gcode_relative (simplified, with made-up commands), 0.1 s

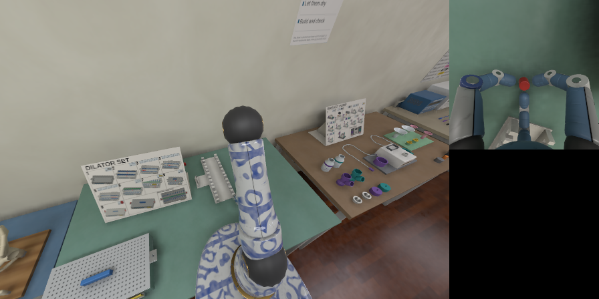R 302 -92 10, -21 0 -98, -1 100 1, 30, tips 0 -23 133, 20 11 132, -20 12 132. Base. Camera 17 123 768, 67 -25 -70, -34 -94 0

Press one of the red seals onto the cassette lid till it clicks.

G91 G1 X0.2 Y0.4 Z-1.3 A0.0 B0.0 C0.0 S30.5
